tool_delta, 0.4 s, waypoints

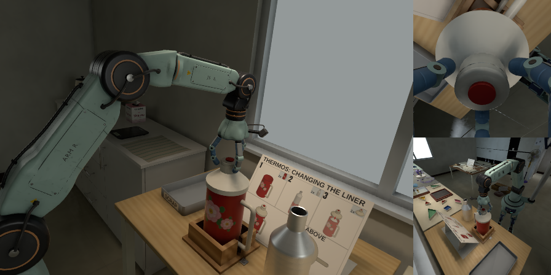R 102 378 797, -1 100 1, -66 0 -76, 65, tips 0 -41 146, 35 20 147, -35 20 147. Camera 700, 3 35 94, 100 -7 0

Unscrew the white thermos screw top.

R500501500500500500491t500504500i496497500m504497500
